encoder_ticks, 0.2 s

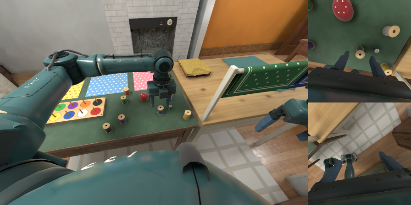R joints -28 119 22 121 109 -70 40, 369 -326 917, 0 0 -100, 0 -100 0, 110. L joints 83 28 -87 99 84 -91 96, 447 81 852, 0 0 -100, 42 -91 0, 60. Torso joints 316. Base. Head 15 48. Camera 105 20 1242, 65 17 -74, 26 -97 0
1731,3405,2300,3425,3283,1253,2506,110,2990,2369,1063,3180,3001,1010,3138,60,316,0,0,2048,2218,2595

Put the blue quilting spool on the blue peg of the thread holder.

1731,3405,2301,3425,3283,1253,2506,110,2980,2366,1060,3172,2996,1017,3134,56,316,0,0,2048,2218,2595
